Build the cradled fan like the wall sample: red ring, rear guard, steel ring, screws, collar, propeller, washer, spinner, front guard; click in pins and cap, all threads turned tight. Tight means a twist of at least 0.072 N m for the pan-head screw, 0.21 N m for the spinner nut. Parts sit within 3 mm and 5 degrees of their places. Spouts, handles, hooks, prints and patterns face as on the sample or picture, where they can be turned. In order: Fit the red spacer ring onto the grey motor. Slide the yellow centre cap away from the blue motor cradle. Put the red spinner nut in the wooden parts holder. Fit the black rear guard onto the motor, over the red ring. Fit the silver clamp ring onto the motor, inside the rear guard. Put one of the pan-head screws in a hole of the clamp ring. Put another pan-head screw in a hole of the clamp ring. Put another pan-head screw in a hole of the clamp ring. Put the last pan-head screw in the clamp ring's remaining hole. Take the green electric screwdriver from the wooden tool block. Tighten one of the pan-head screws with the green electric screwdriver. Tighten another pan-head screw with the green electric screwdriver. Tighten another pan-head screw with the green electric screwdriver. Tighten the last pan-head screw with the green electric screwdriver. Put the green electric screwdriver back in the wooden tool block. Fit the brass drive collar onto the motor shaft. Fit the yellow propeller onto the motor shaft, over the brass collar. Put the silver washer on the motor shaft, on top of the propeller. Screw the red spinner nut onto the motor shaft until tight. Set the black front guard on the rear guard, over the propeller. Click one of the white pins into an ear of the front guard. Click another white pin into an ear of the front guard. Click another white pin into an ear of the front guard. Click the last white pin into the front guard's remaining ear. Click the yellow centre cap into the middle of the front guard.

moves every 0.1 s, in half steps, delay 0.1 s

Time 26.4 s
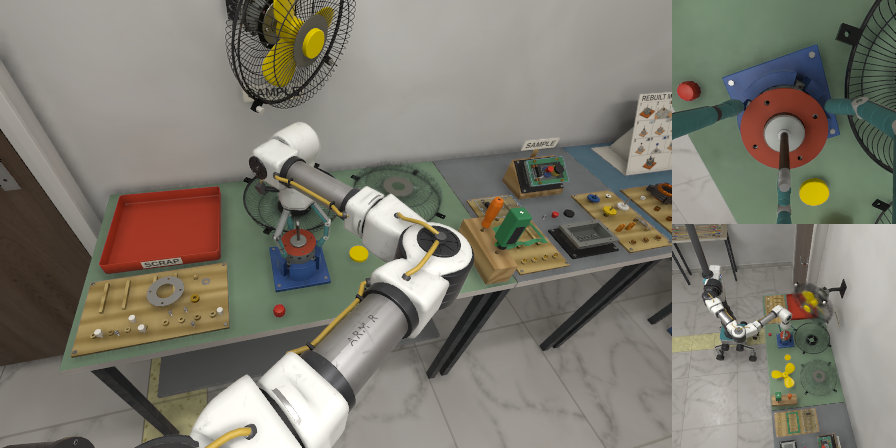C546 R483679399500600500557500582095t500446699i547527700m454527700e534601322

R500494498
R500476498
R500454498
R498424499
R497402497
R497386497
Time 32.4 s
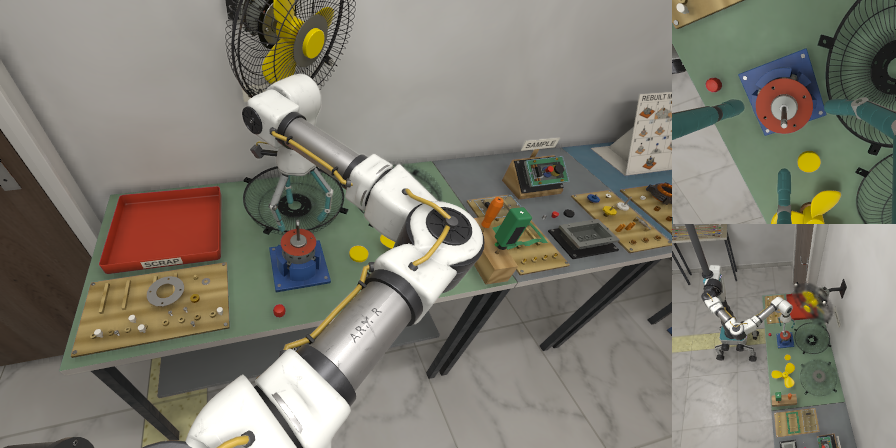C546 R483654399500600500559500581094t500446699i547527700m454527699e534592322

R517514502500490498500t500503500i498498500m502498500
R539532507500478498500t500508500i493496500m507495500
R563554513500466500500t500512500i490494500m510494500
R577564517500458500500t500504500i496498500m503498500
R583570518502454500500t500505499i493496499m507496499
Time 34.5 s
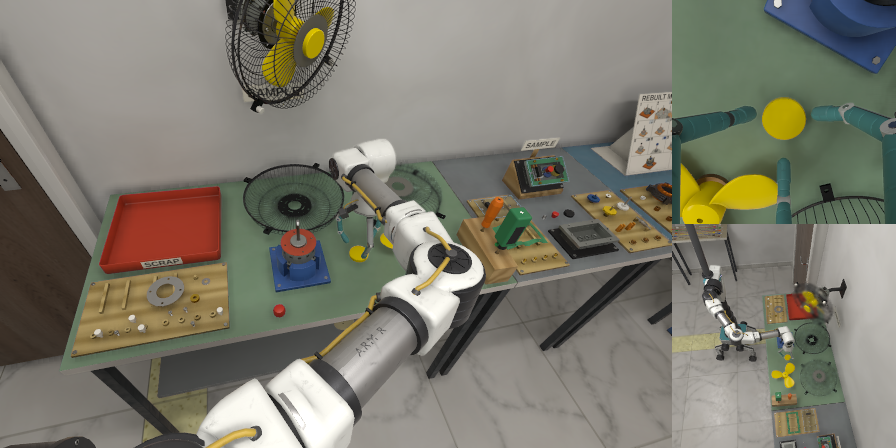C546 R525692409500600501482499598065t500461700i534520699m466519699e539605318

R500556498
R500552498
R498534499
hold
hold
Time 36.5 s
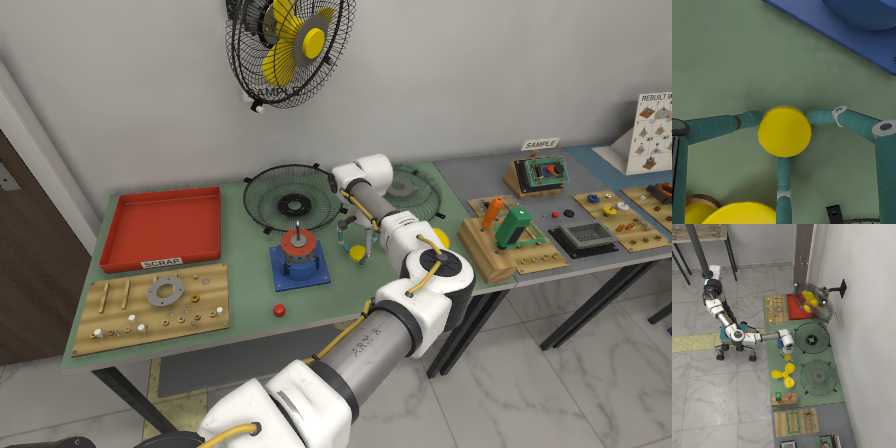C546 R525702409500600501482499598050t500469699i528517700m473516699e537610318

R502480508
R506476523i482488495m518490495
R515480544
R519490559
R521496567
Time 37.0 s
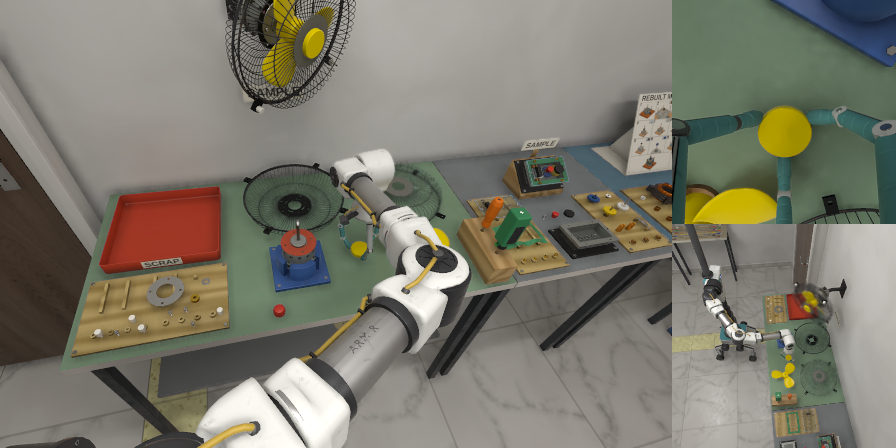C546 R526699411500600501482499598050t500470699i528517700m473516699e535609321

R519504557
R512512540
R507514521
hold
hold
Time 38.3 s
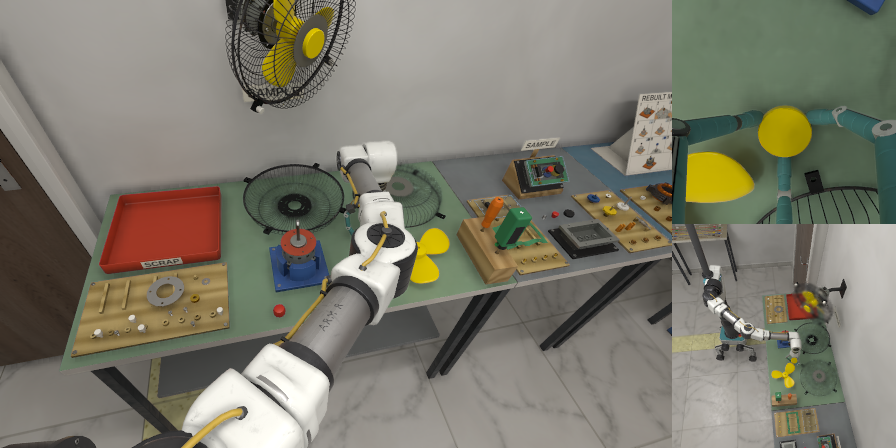C546 R530702424500600500482500598050t500470699i528517700m473516699e520612332

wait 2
Rt500509498i486491496m513492496
Rt500503499i495497499m505497499
Rt500499500i501500500m499500500
Rt500499500i501501500m499501500
Rt500499500i501501500m499501500
Rt500498500i502501500m498501500
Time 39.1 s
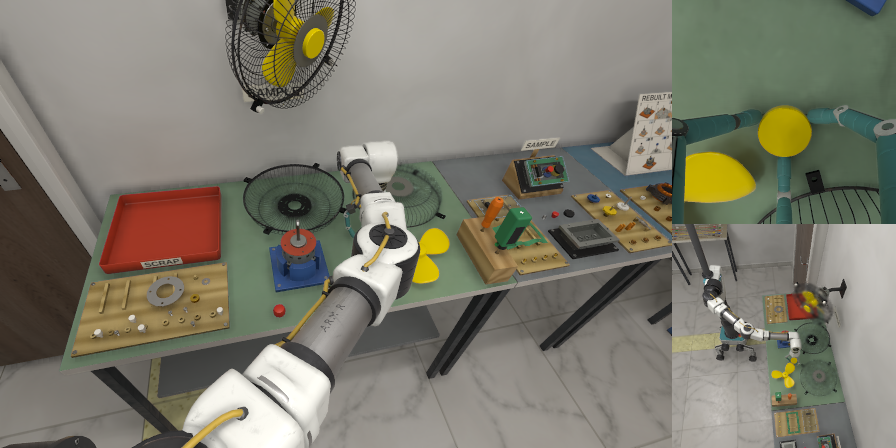C546 R531701424500600501482499598054t500467699i529518700m471517699e521612332

Rt500495500i504502500m495503500
Rt500494500i504502500
hold
hold
R497494495
R497486495
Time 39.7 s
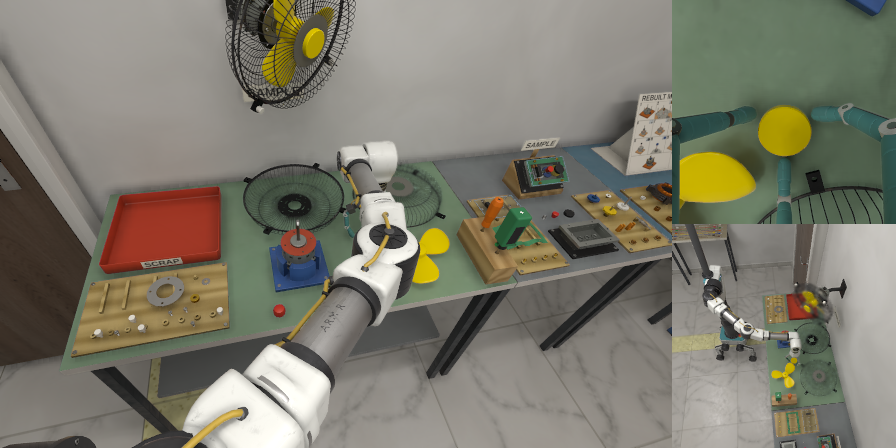C546 R531701424500600501482499598065t500461699i534520700m466520699e521612332

R497472495e494486508
R497456497e498478507
R497446497
R497456495
hold
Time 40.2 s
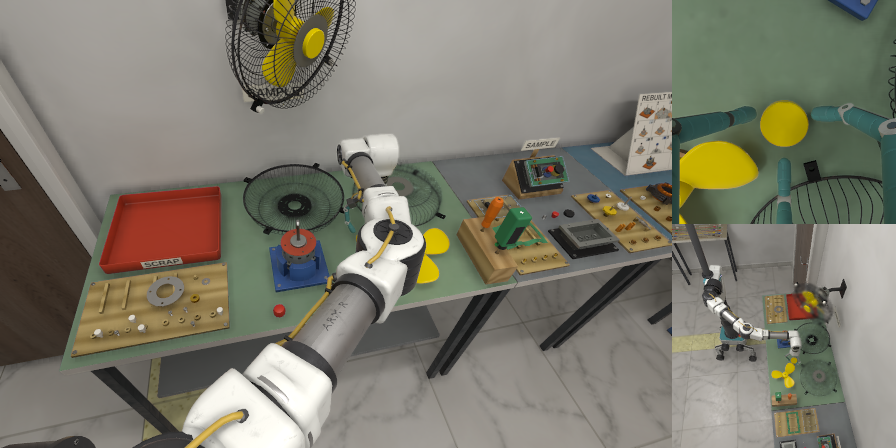C546 R531696424500600501482499598065t500461699i534520700m466520699e522609331

hold
hold
hold
R488490470t500502500i498498500m502498500
R479482441t500508500i493495500m507496500
R468472407t500501500i498499500m501499500
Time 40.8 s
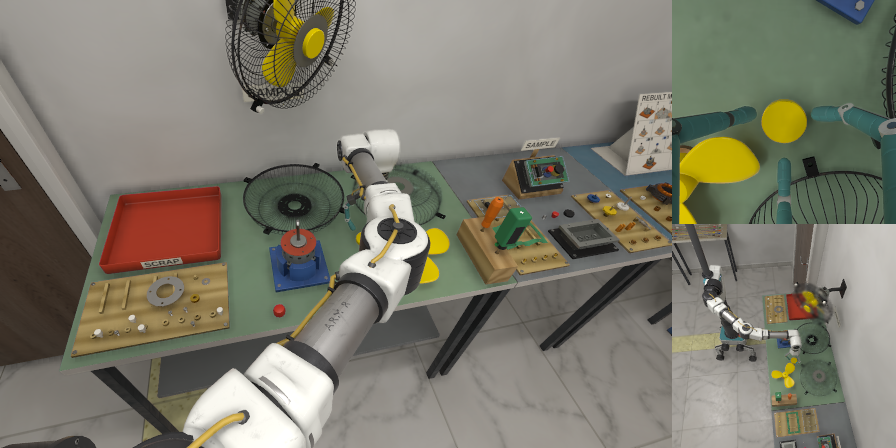C546 R530693423500600500482500598064t500461699i533519700m467520699e524607330

R458466387t500506499i492495498m508495498
R449466373t500502500i497499500m502499500e594480408
R441468367498500500500t500504501i496498501m503498501
R431472367t500503501i499499501m501499501
R423478369t500504499i494496498m506497499
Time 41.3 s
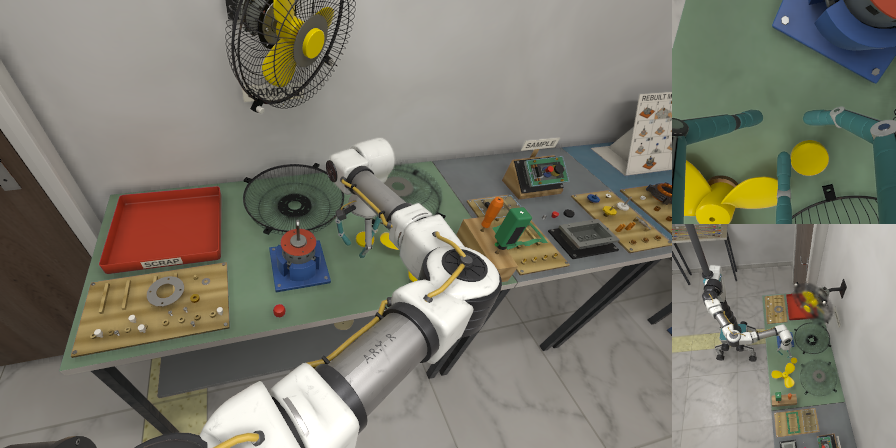C546 R523688403501600501482499598049t500468699i526515700m473515699e544603312

R411486378t500511497i486492496m514492496
R400494385t500501500i501501500m499500500
R390504394m495503502
R382510404t500495502m493504502e506500490
R377518416
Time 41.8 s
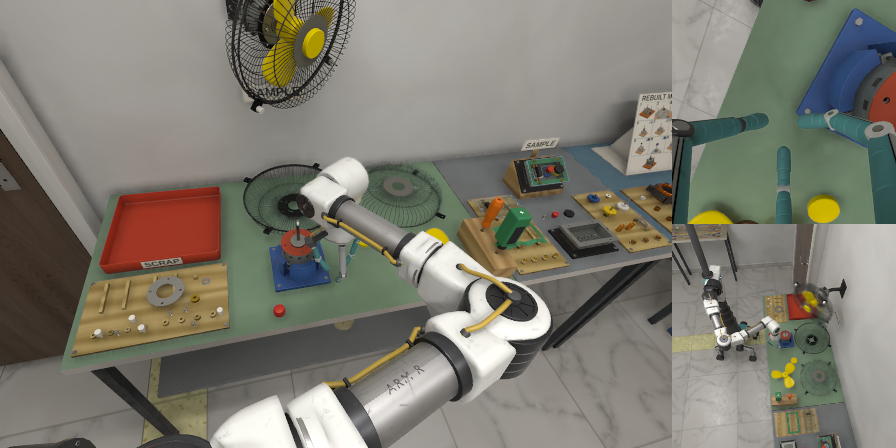C546 R508686381501600501482499598035t500475699i520511698m479512698e552603300

R374522427
R379526438
R389526446
R406520456
R425516464
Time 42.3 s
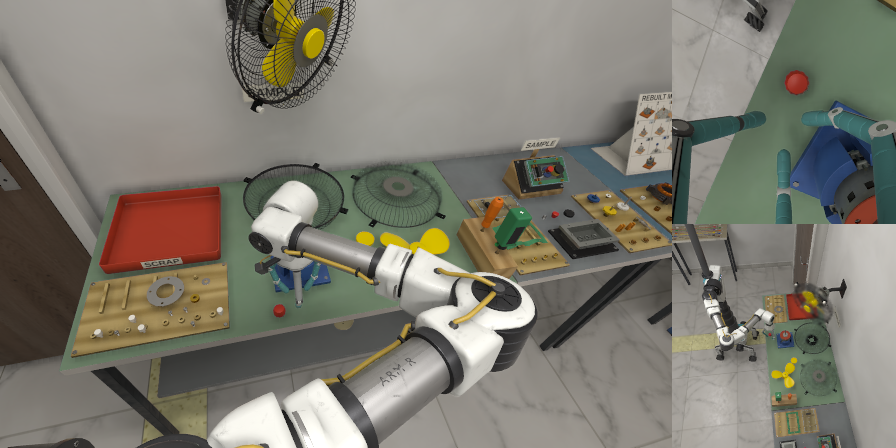C546 R482690365501600500482500598043t500472700i524514699m476514699e549605304

R453508477
hold
hold
hold
hold
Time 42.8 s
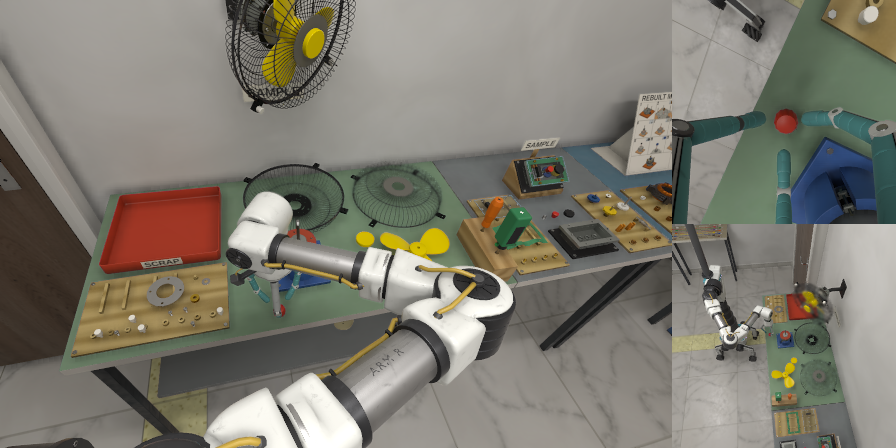C546 R473693361500600500482500598043t500472700i524514699m476514699e546607308

hold
hold
hold
R498498499
R498500500
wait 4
R500518500
R503538503
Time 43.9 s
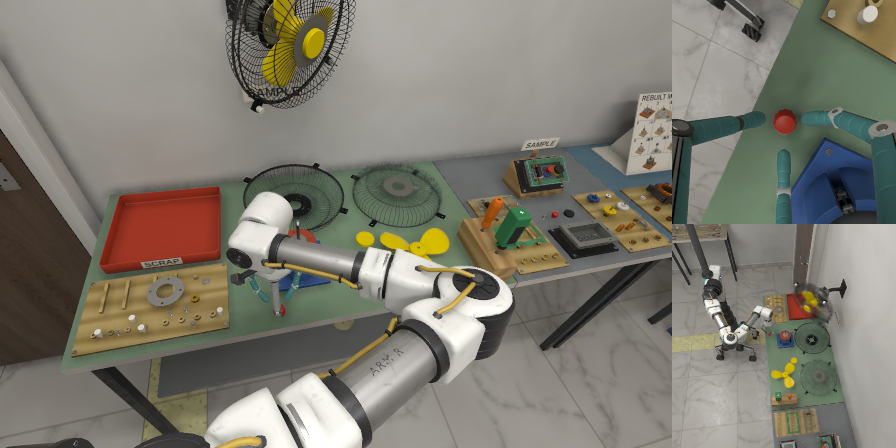C546 R473693361500600500482500598043t500472700i524514699m476514699e546607308

R503550503
R501546504
R500532500
hold
hold
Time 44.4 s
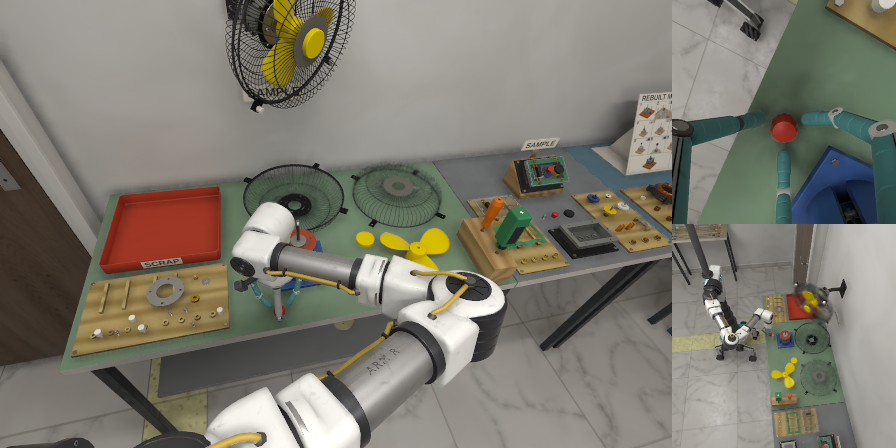C546 R473701362500600500482500598043t500472700i524514699m476514699e545610309

hold
hold
Rt500504500i498499500m502499500
Rt500506500i496498500m504498500
Rt500506500m504498500
Rt500506500i497498500m504498500
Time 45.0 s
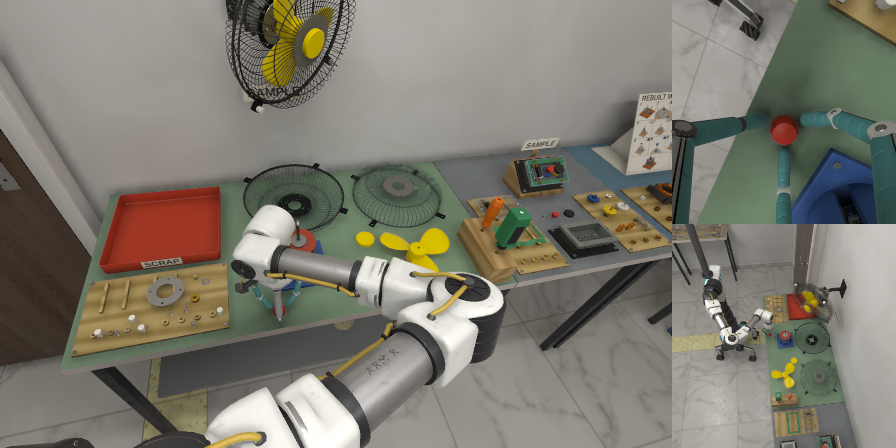C546 R473702362500600500482500598038t500476700i522513699m477513699e545611308

Rt500506500i497498500m504498500
Rt500506500i497498500m504498500
Rt500506500i496498500m504497500
Rt500504499i496498499m504497499
Rt500507497i490494497m510494497
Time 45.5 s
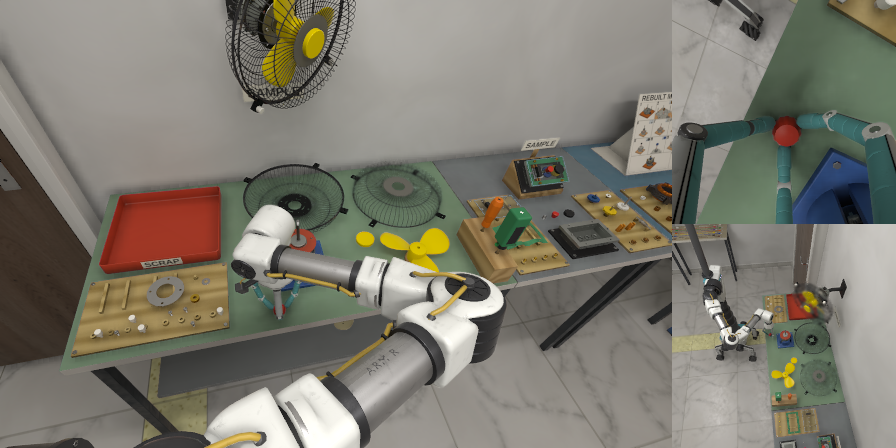C546 R473702362500600500482500598027t500483700i519511700m482511700e545611308

Rt500512495i485490494m516491494
R498496499i484490494m516491494
R491484498
R484472500500504500500e498486507
R462464504500512500500
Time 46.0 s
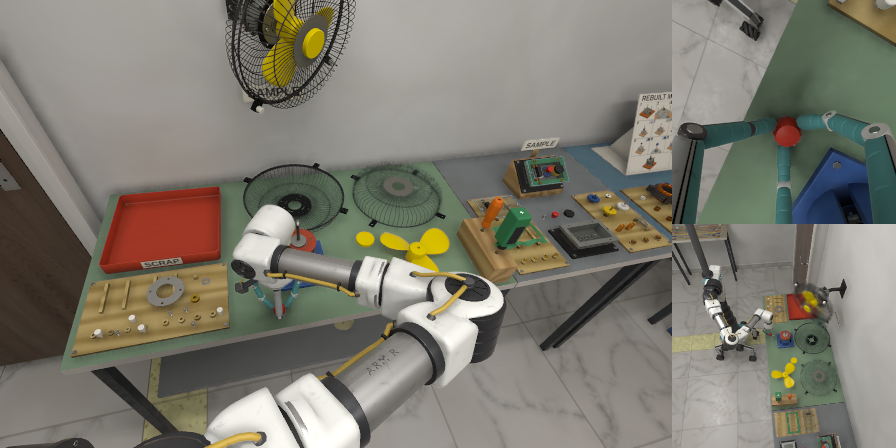C546 R473702362500600500482500598024t500485699i518511699m483510699e545611309

R440462507500520500500m516492494
R414460512500530500500
R396458512500536500500
R382460514500540500500
R374464518500542500500e417498577
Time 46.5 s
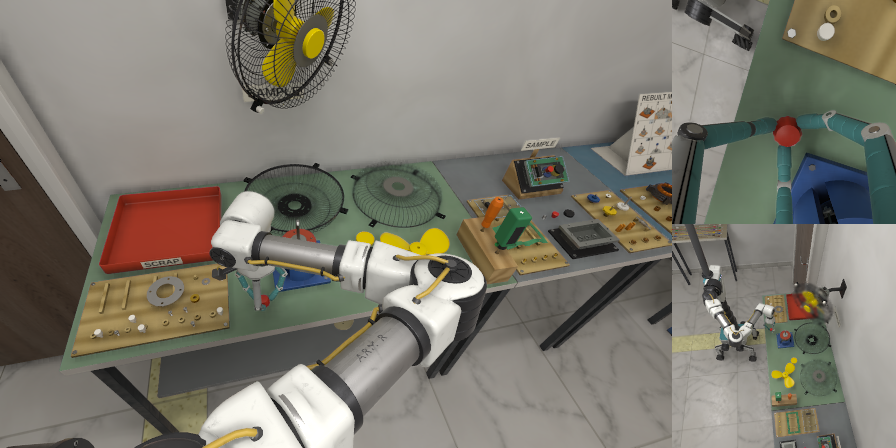C546 R461695364500600500496500600024t500485699i518511699m483510699e539610317

R376482515500542500500
R384502515500542500500
R404526510500538500500
R426542509500532502500
R453546504
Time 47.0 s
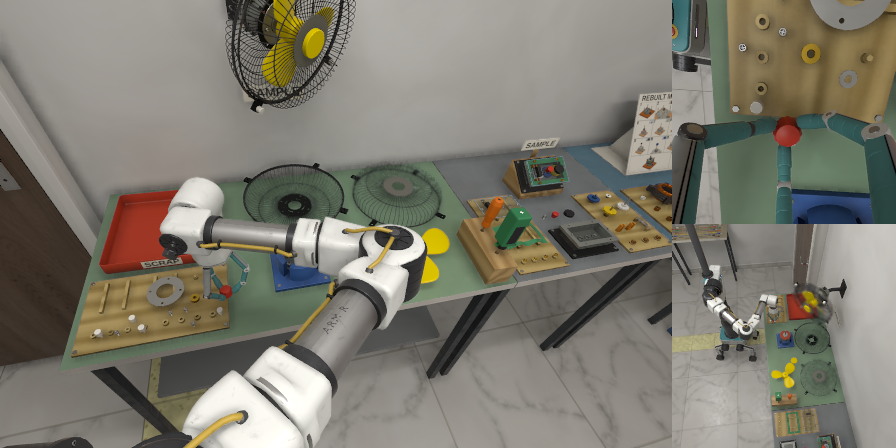C546 R438692367500600499524500597024t500485699i518511699m483510699e522611331

R473540501502512501500
R489526499
hold
hold
R498500499
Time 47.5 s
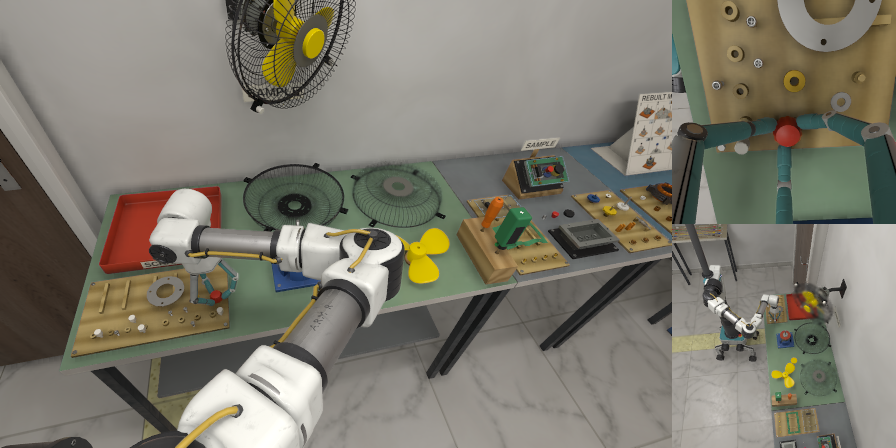C546 R432700368500600500533500594024t500485699i518511699m483510699e517616333

Rt500510497i483491494m516493494
hold
R498498499500500498500t500507498i487494496m512495496
Rt500502499i496498499m504498499
Rt500499500i501500500m499500500
Rt500499500i501500500
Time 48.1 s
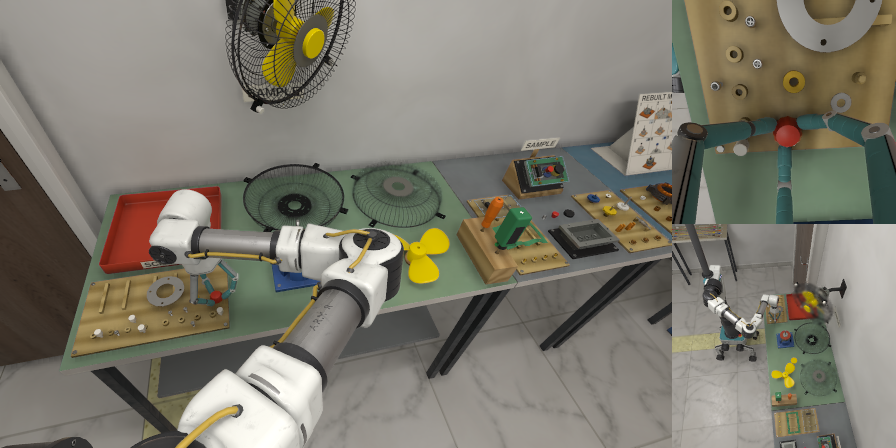C546 R432700368500600500533500594025t500485699i518511699m483511699e516616333

Rt500499500i501501500m499501500
Rt500498500i502501500m498501500
Rt500493500i505502500m495503500
Rt500490500i506503500m494503500
Ri503502500m496502500
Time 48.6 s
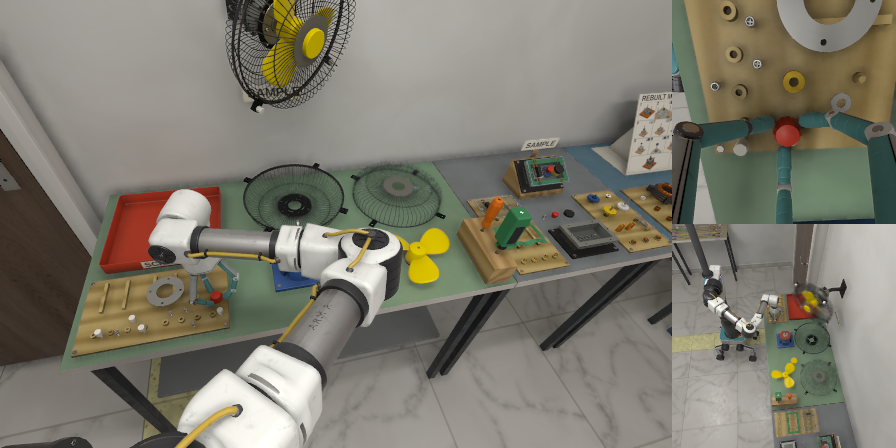C546 R432700368500600500533500594034t500480699i522513700m479513699e516616333

Rt500496500i500500499
R500496498i499499500
R500488498
R500476498
R498462499
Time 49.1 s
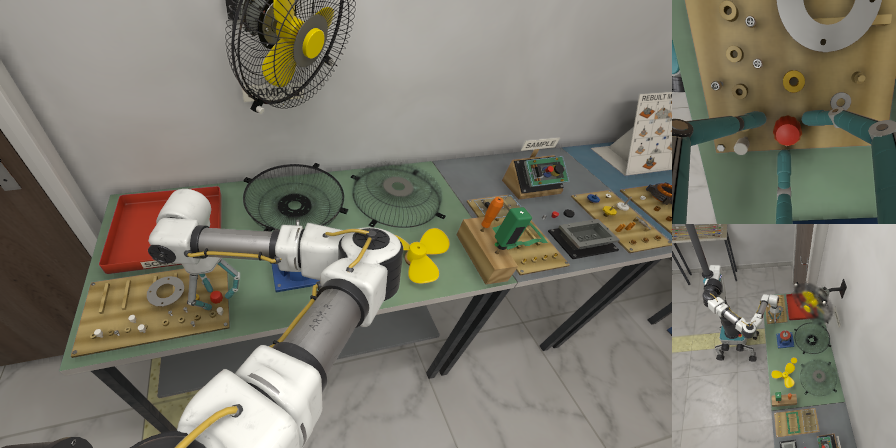C546 R432699368500600500533500594044t500472699i525514699m475515700e516616333

R497454497
R497462497
hold
hold
R500496498
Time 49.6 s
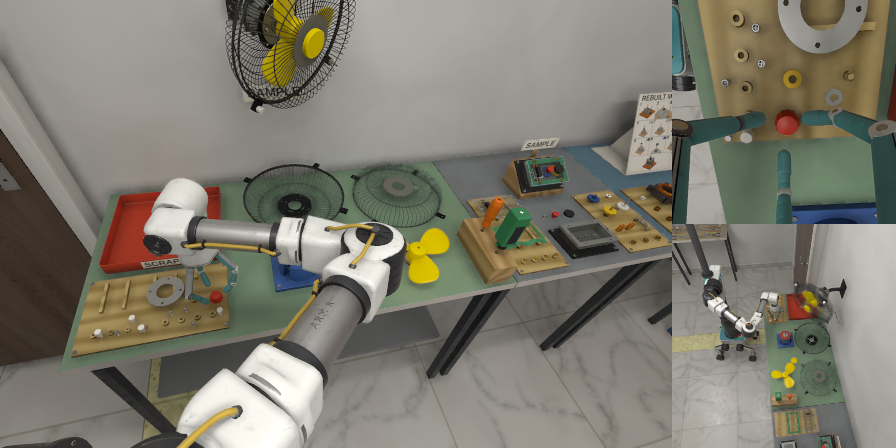C546 R432693368500600500533500594044t500472699i525514700m475515700e517613333

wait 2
R500470498t500501500i498499500m502498500
R500444500t500506499i491495498m509495498e510470499
R509416512503504503500t500501500i498499500m502499500e516454498
R522408527505512505500i502501501
R540418552511522510500t500498501i504502501m496502501
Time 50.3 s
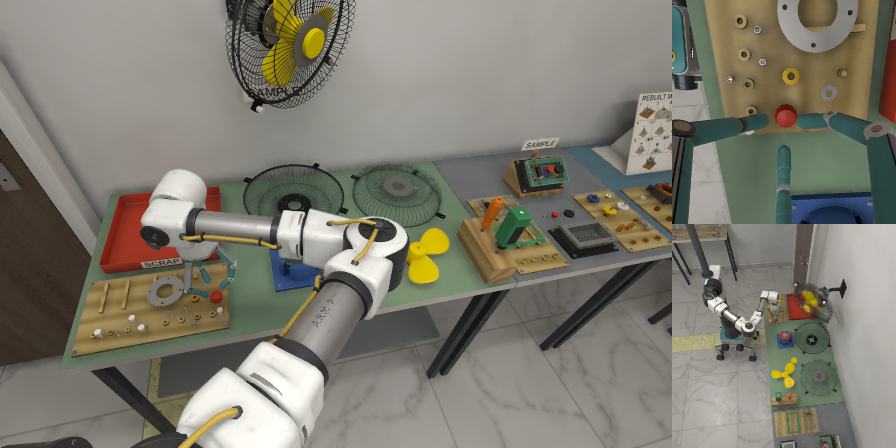C546 R433687369500600500534500594033t500475699i519511699m481511699e518610334

R558434572514532513500
R570448585517538516500
R576454594517540518500
R578456595517542518500
R576458596518542520500
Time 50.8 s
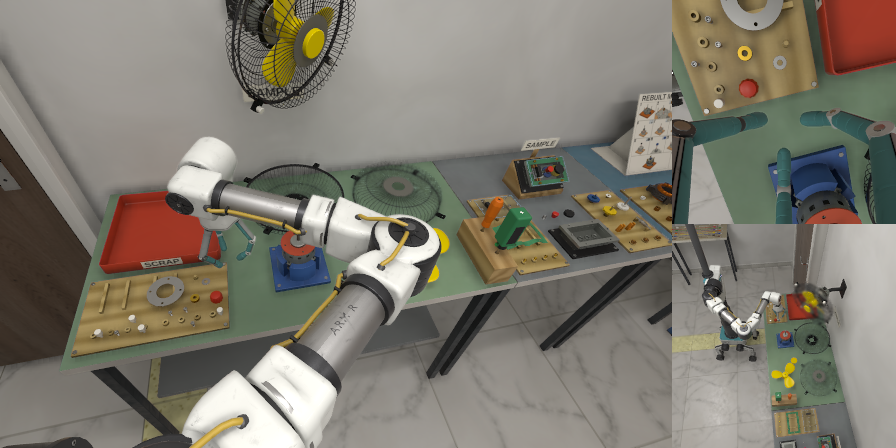C546 R443673383492599510552496585040t500473700i523513700m477513699e527605328

R577458598516542523500
R579458597516542523500e539494465
R579458597515540525500e533494469
R580462595515540525500e530496472
R586482585513540528500e534506464
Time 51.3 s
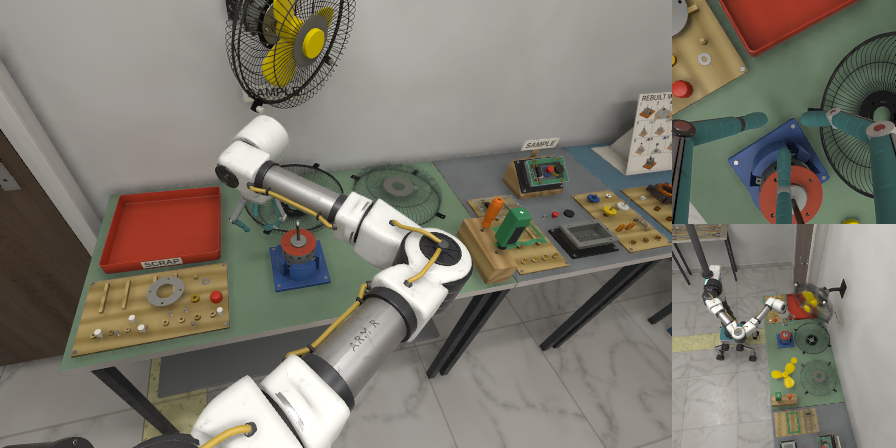C546 R458665404482596523575498567040t500473700i523513700m477513699e535604321

R595504571513540528500
R603532556511538528500
R609548544512538530500
R610560536510536530500
R609566532508536531500
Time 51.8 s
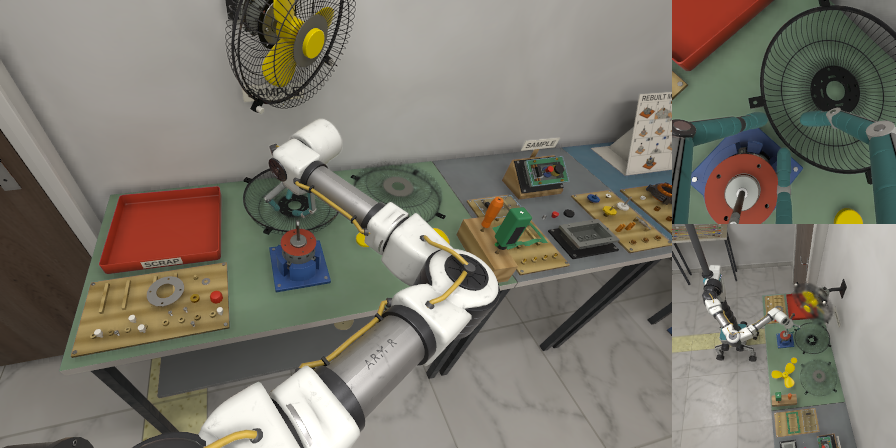C546 R476667419472589537589510545040t500473700i523513700m477513699e543606313

R603562529508534531500
R594556527507530529500
R578546523506526523500
R562536517505520519500e510508483
R538522511
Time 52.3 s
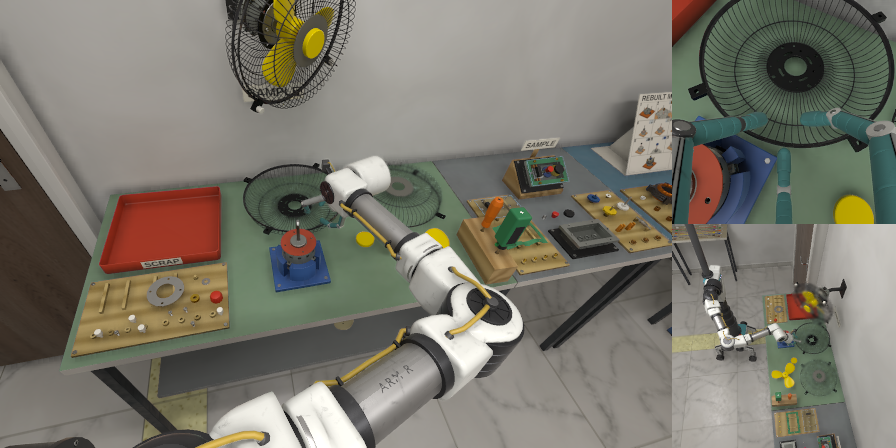C546 R496679426464580548593527525040t500473700i523513700m477513699e549612303

hold
hold
hold
hold
hold
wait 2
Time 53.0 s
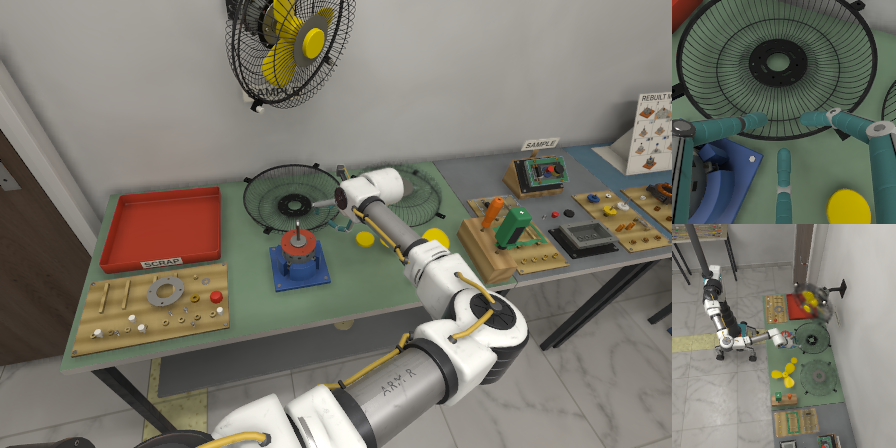C546 R501682428462578551593531521040t500473700i523513700m477513699e550612302

R495496495
hold
hold
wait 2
R496520501
R495544503
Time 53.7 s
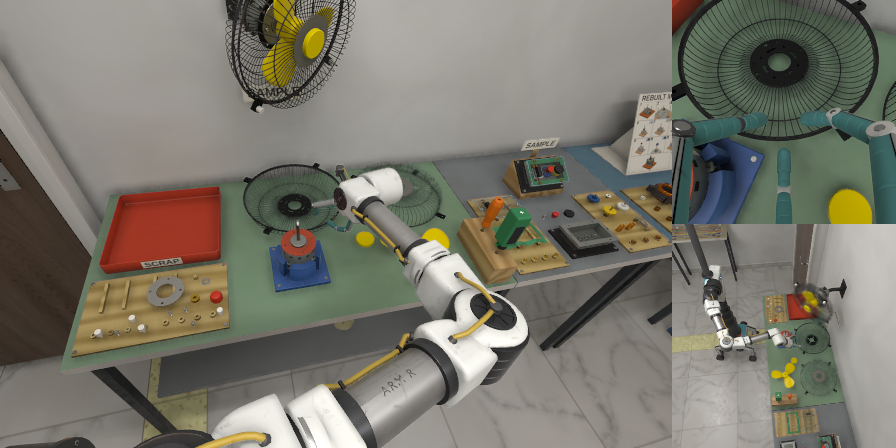C546 R500681428462578551593531521040t500473700i523513700m477513699e550612302

R490566509
R490572511
R488564509
R489550507
R493530504
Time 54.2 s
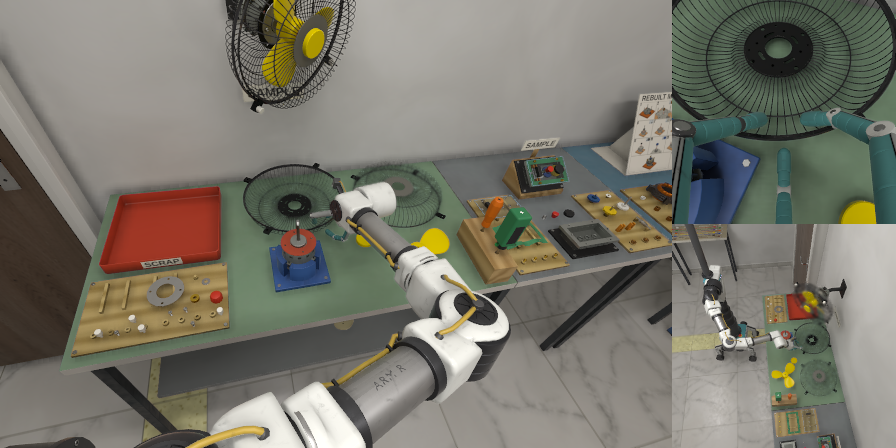C546 R499694430462578550593532521040t500473700i523513700m477513699e547616305

hold
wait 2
R497498497
hold
Rt500503500i497499500m502499500
Rt500505500i495498500m504498500
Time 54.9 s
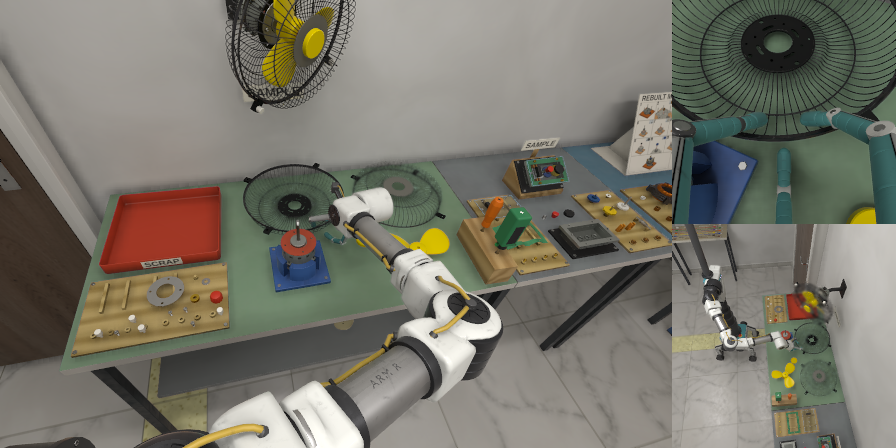C546 R498697430462578550593531521040t500474700i523513700m477513699e545618306

Rt500505500i495498500m504498500
Rt500505500i496497500m504497500
Rt500505500i496497500m504497500
Rt500505500i496497500m504498500
Rt500505500i495498500m504498500
